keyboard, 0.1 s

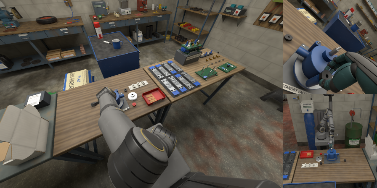R -192 524 363, 0 100 0, -18 0 98, 22, tips 14 21 104, 20 56 105, 5 57 105. Base. Camera 660, 0 78 63, 100 0 0

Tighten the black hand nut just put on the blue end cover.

> e12 x15
